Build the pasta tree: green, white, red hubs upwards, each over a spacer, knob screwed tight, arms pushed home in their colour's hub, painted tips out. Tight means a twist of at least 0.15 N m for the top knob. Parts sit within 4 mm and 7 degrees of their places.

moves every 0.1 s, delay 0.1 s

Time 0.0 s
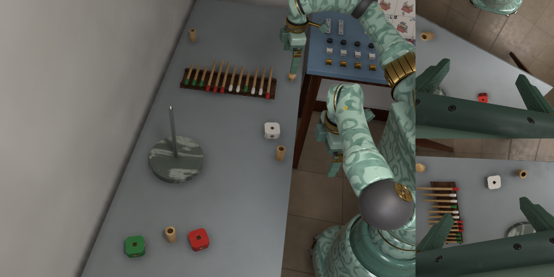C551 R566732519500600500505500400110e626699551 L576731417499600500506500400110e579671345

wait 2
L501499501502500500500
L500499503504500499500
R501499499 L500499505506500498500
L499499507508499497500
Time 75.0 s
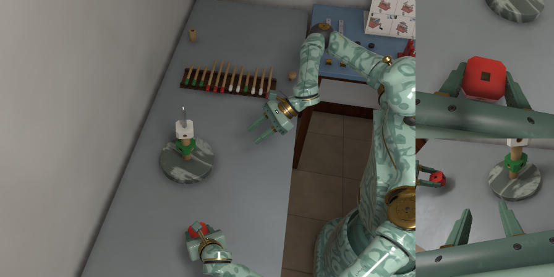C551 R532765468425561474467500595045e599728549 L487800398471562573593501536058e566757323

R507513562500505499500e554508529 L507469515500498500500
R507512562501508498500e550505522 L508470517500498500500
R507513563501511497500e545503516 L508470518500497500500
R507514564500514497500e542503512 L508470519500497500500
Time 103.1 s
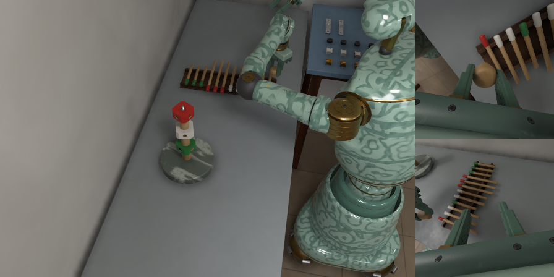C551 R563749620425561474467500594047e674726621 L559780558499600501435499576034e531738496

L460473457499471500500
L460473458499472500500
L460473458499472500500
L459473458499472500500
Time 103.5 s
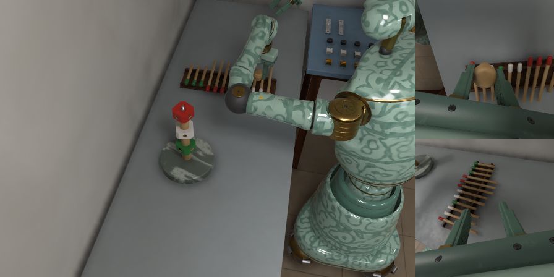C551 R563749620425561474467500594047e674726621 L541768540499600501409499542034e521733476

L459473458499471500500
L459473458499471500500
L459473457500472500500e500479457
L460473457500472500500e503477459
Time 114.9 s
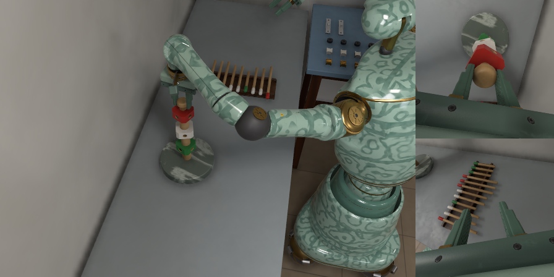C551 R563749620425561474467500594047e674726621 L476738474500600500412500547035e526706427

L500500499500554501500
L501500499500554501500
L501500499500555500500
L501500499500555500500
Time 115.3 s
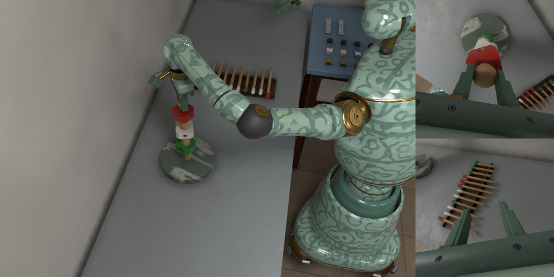C551 R563749620425561474467500594047e674726621 L476738474499600500475500597035e527704426

L501500499500554500500
L501500499500554500500e499501500
L501500499500554500500
L501500499500554500500
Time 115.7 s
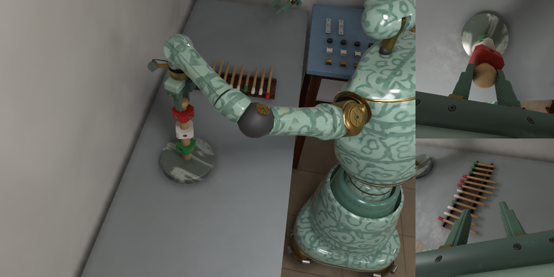C551 R563749620425561474467500594047e674726621 L476738474499600500556500583035e527703426

L501500499500554500500e499502500
L500500499500554500500
L500500499500554500500
L500500499500555500500e500500500
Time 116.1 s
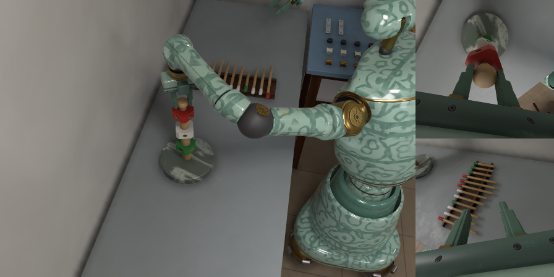C551 R563749620425561474467500594047e674726621 L476738474499600501599501515035e528703426

L500500499500554500500
L500500499500554500500
L500500499500554500500e500501500
L500500499500553500500
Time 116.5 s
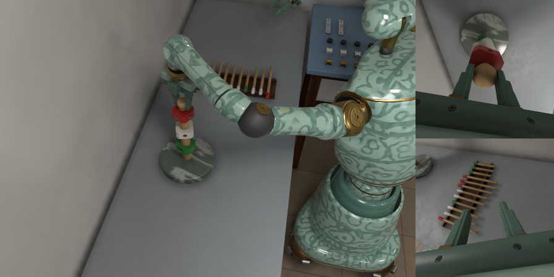C551 R563749620425561474467500594047e674726621 L476738474500600501577501436035e528702426

L500499499500543500500
L500499499500530501500
L500499499500516501500
L500499499500505500500
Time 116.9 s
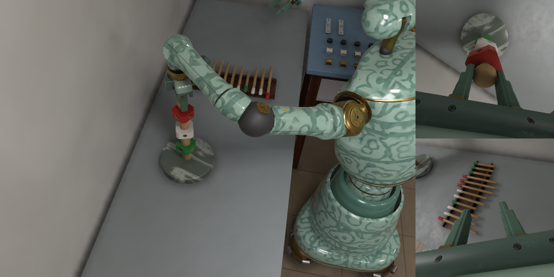C551 R563749620425561474467500594047e674726621 L476738474500600501522501403035e528702426

hold
hold
L500499499500500500510
hold
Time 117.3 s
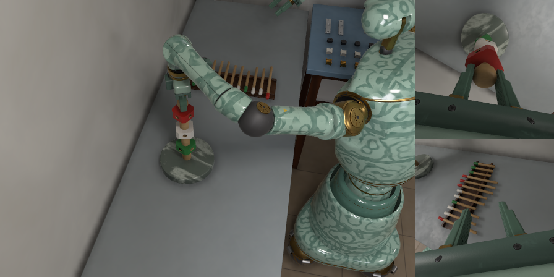C551 R563749620425561474467500594047e674726621 L476738474500600501517501402035e528702426

hold
hold
L501500500500493501500
L501500500500482500500
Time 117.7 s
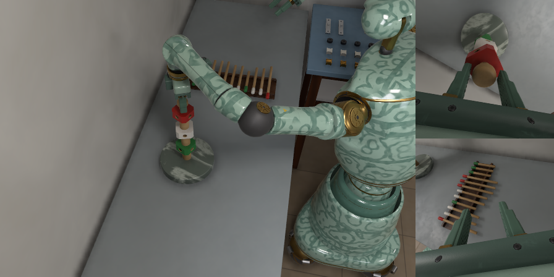C551 R563749620425561474467500594047e674726620 L476738474500600501519501402045e528702426

L501499500500469500500
L501499500500456500500
L500499499500448500500
L500500499500446500500
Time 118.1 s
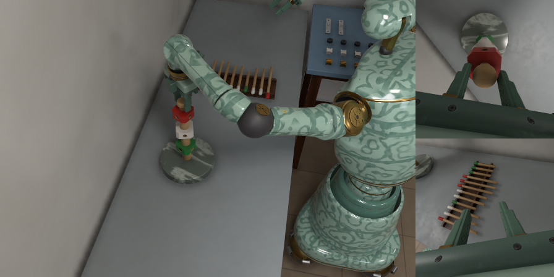C551 R563749620425561474467500594047e674726621 L476738474500600501567501426045e528703426

L501500500500446500500
L501499500500446500500
L500499499500445500500
L500500499500445500500
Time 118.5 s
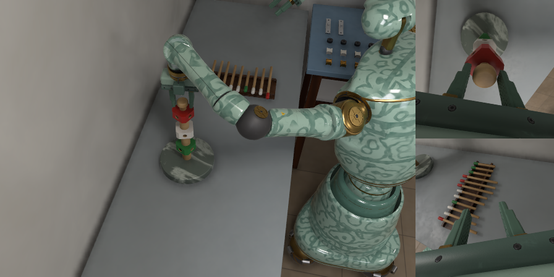C551 R563749620425561474467500594047e674726621 L476738474500600500600500500045e527705426

L501500500500446500500
L501499500500446501500
L501499500500446500500
L500499499500446500500
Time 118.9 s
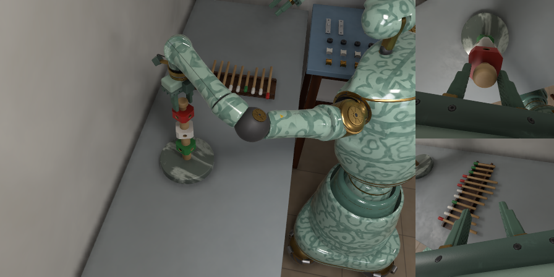C551 R563749620425561474467500594047e674726621 L476738474499600500566500575045e526707426

L500500499500446500500
L501500499500446500500
L501500500500446500500
L501499500500446500500e500501500
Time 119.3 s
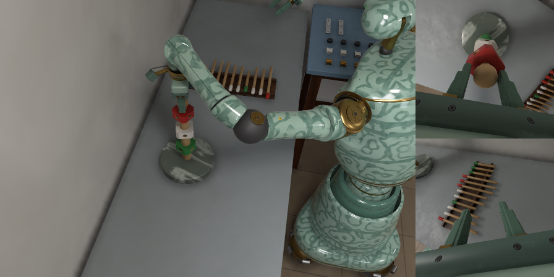C551 R563749620425561474467500594047e674726621 L476738473500600500489500599045e525709427

L500499500500446500500
L500499500500446500500e500499501
L501500499500446500500e501497499
L501499499500446500500
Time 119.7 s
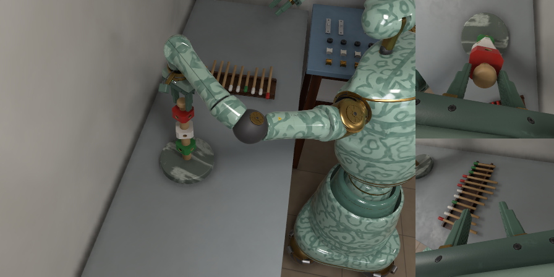C551 R563749620425561474467500594047e674726620 L476738474500600500419499558045e525709427

L501499499500445500500e500498501
L500500500500446500500
L500499500500446500500e500498501
L501499499500445500500
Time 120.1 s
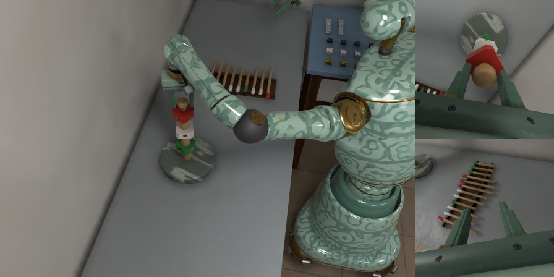C551 R563749620425561474467500594047e674726621 L476738474500600500402500479045e525709427

L502499499500445500500e500499500
L500500500500446500500
L500500500500452500500
L501500499500463500500
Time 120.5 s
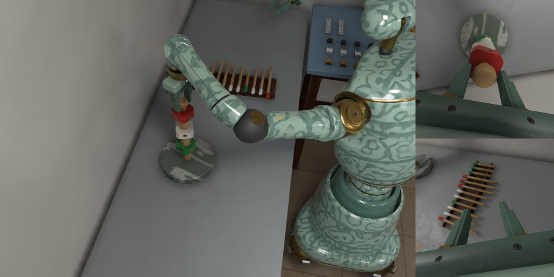C551 R563749620425561474467500594047e674726621 L476738474500600500450500414045e525709427

L501499499500477500485
L501499500501491500500
L500500500
L500500499500500500500
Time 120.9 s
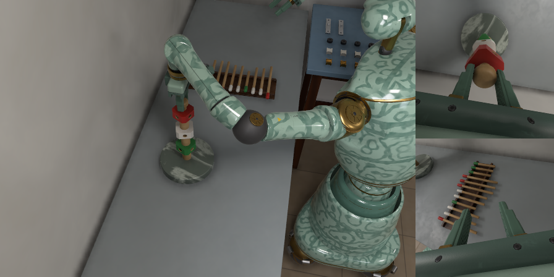C551 R563749620425561474467500594047e674726621 L476738474500600500477500403035e525710427

L500500499500506500500
L500500499500518500500
L500500499500531500500
L500500499500544500500
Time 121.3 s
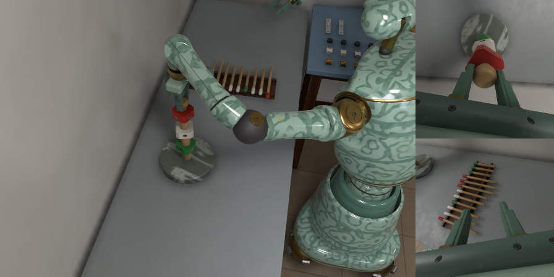C551 R563749620425561474467500594047e674726621 L476738474500600500459500409035e525710427

L500500499500552500500
L500500499500554500500
L500500499500554500500
L500500499500554500500
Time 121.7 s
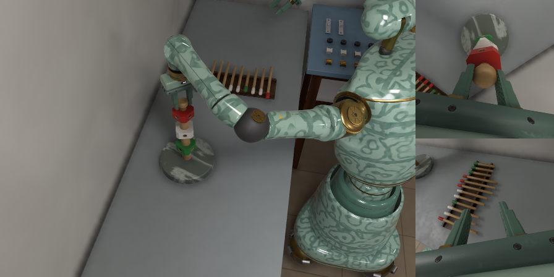C551 R563749620425561474467500594047e674726621 L476738473500600500406500465035e525708427

L500500499500554500500
L500500499500554500500
L501500500500555500500
L501500499500554500500
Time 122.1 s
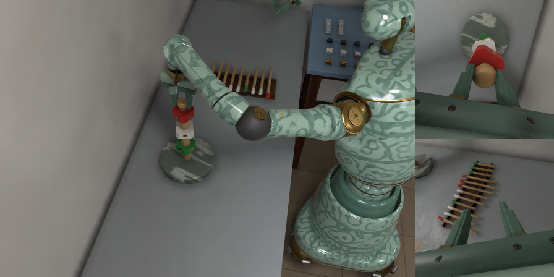C551 R563749620425561474467500594047e674726621 L476738474500600500411500546035e526706426

L501500499500554500500
L501500499500554500500
L501500499500554500500
L501500499500554500500
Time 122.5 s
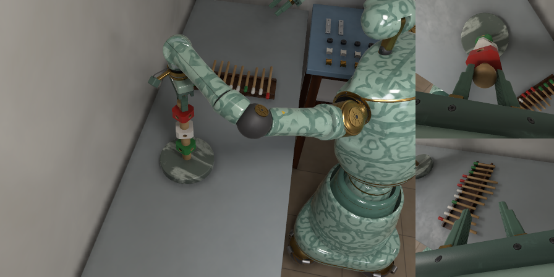C551 R563749620425561474467500594047e674726621 L476738474500600500475500597035e527704426

L501500499500555500500
L501500499500555500500
L501500499500554500500e500503498
L501500499500554500500
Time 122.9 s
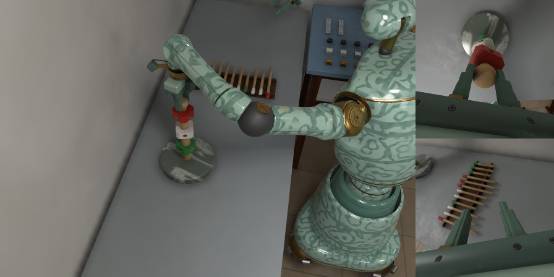C551 R563749620425561474467500594047e674726621 L476738474500600500556500583035e528702427

L501500499500554500500
L501500499500554500500e499504499
L501500499500554500500
L501500499500554500500
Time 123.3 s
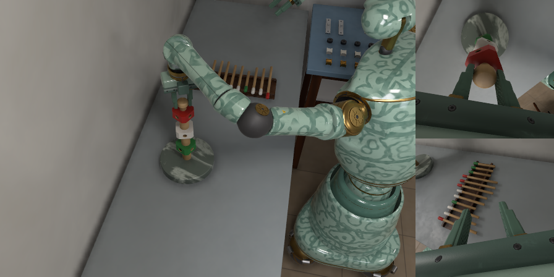C551 R563749620425561474467500594047e674726621 L476738474499600500599501515035e527703426

L501500498500555500500e500500499
L500500498500554500500
L500500499500554500500e500501500
L500500499500554500500
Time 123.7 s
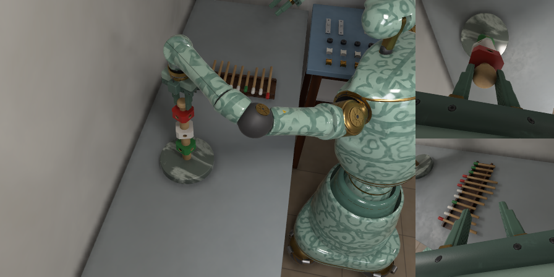C551 R563749620425561474467500594047e674726620 L476738474500600501577501437035e528703426

L500500499500548500500
L500500499500537500500
L500500499500524500500
hold
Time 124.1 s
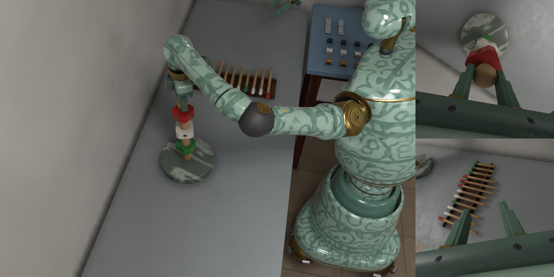C551 R563749620425561474467500594047e674726621 L476738474500600501523501403035e528702426

hold
hold
L500500499500500500510
hold
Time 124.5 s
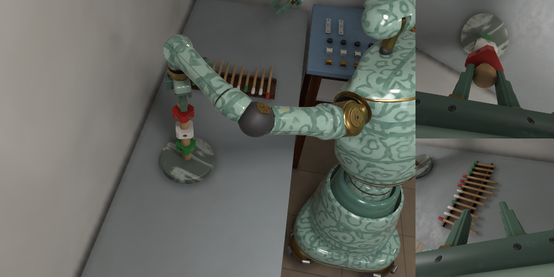C551 R563749620425561474467500594047e674726621 L476738474500600501518501402037e528702426

hold
hold
L501499500500494500500
L500499500500483500500
L500499499500469500500
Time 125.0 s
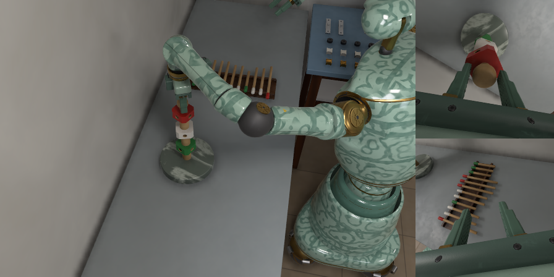C551 R563749620425561474467500594047e674726621 L476738474500600501522501402045e528702426

L501499499500456500500
L501499500500448501500
L500500500500446500500
L500500500500446500500
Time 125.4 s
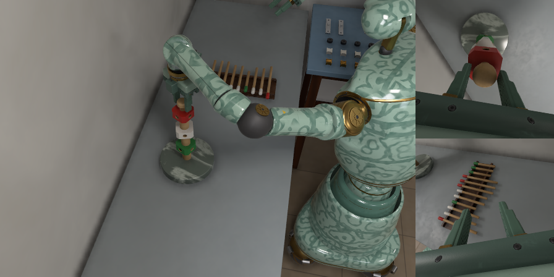C551 R563749620425561474467500594047e674726621 L476738474499600501575501434045e527703426

L501500499500446500500
L501499499500446500500
L500499500500446500500
L501500500500446500500
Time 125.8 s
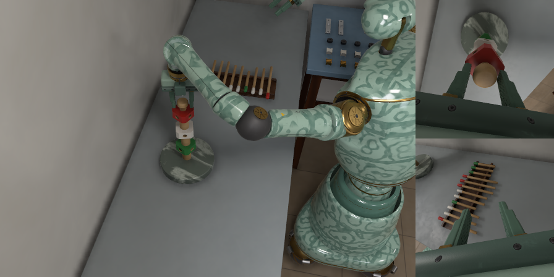C551 R563749620425561474467500594047e674726621 L476738473500600501599500512045e527705426

L501500499500446500500
L501499499500446500500
L500499500500446500500
L500500500500446500500
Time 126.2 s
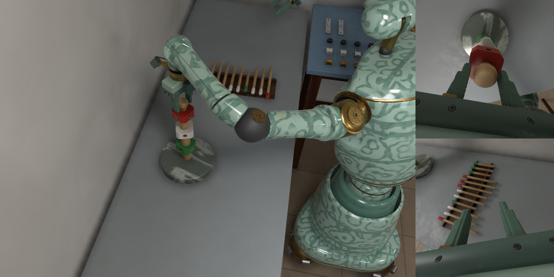C551 R563749620425561474467500594047e674726621 L476738473500600500558500581045e526708426

L500500499500446500500
L501499499500446500500
L501499500499446500500e501500500
L501499500499446500500
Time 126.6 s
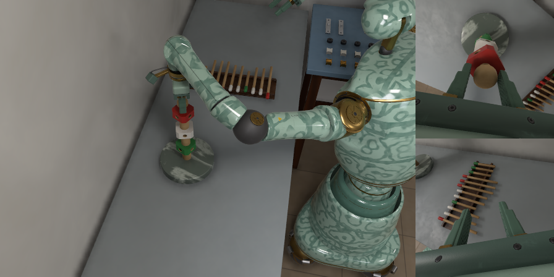C551 R563749620425561474467500594047e674726621 L476738473500600501479499598045e525710427

L501499500500446500500e500500500
L500500499500445500500
L500500499500446500500e501500499
L501500500500446500500e501496500
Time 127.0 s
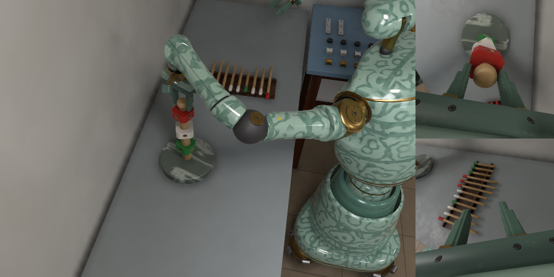C551 R563749620425561474467500594047e674726620 L476738473500600500413500549045e525710427

L501499500500446500500
L501499500500446500500e500500500
L500500499500445500500
L501499499500446500500e500499500
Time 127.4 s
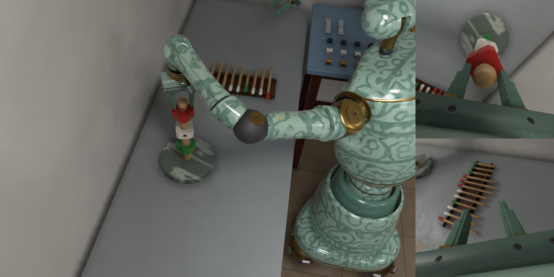C551 R563749620425561474467500594047e674726621 L476739473500600500405500469045e525709427

L501500500500446500500
L500499500500452500500
L500499499500463500500
L501499500500477500485
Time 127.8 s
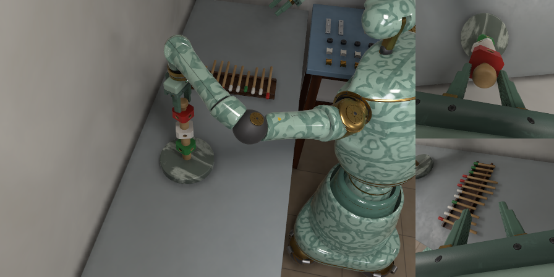C551 R563749620425561474467500594047e674726620 L476738473500600500456500410045e525710427

L501499500500490500500
hold
hold
L500500499500507500500
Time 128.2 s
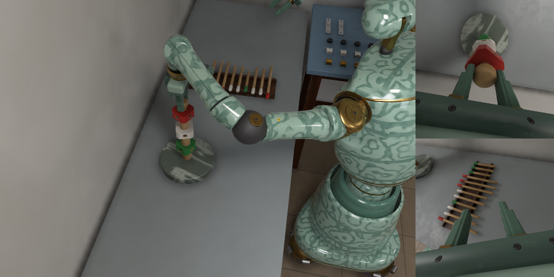C551 R563749620425561474467500594047e674726620 L476738474500600500476500403034e524711427

L500500499500518500500
L500500499500531500500
L500500499500544500500
L500500499500552500500
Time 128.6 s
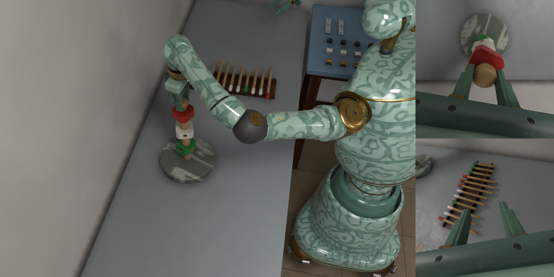C551 R563749620425561474467500594047e674726620 L476738474500600500451500413034e525710427

L500500499500554500500
L501500499500554500500
L501500499500554500500
L501500499500554500500
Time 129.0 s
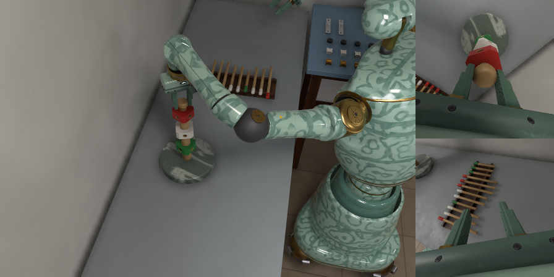C551 R563749620425561474467500594047e674726620 L476738474500600500403500476034e526708427

L500500499500554500500
L500500499500554500500
L501500499500554500500
L501500499500554500500
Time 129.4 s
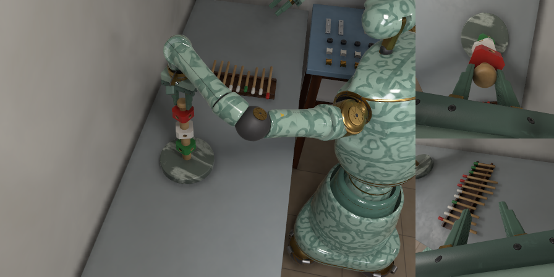C551 R563749620425561474467500594047e674726620 L476738474500600500417500556034e526706426

L501500499500554500500
L501500499500555500500
L501500499500554500500
L501500499500554500500
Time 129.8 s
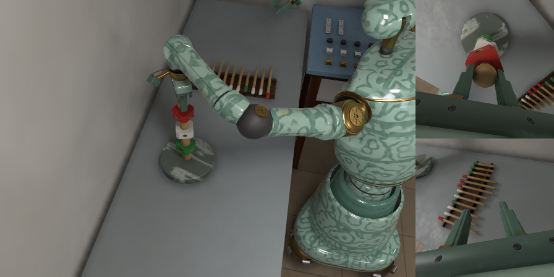C551 R563749620425561474467500594047e674726620 L476738474500600500486500599034e527704426

L501500499500554500500
L501500499500555500500e500502499
L501500499500554500500
L501500499500554500500
